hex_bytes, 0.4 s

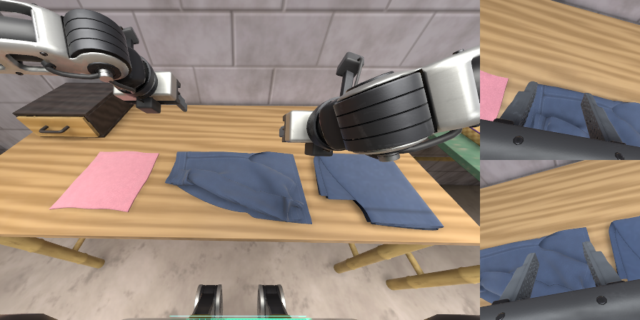R 131 225 285, 1 68 74, 100 0 -2, 60. L -184 220 387, 1 77 64, 100 0 -2, 61. Base. Head 0 48. Camera 1278, 0 74 67, 100 0 0

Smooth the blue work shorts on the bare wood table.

71985F8EB80757E80F7A675A7D69257FB5C57F57A0800800800800800
